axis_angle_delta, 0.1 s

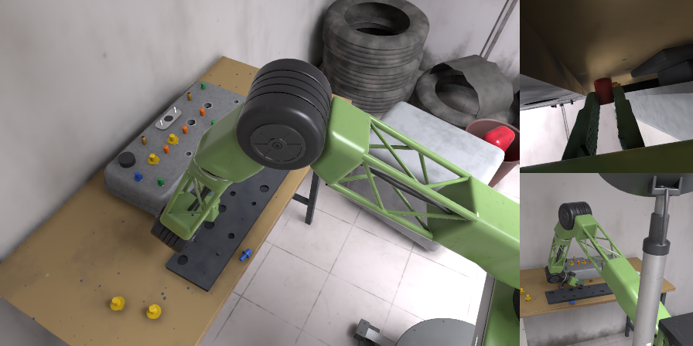R 916 44 21, 22 -84 -50, 97 26 0, 20. Camera 459 569 933, 31 -55 -77, -87 -49 0

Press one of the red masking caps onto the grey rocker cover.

position: 0.0 0.0 1.2; rotation: 0.96 -0.27 0.00 0.7; gripper: 0.0
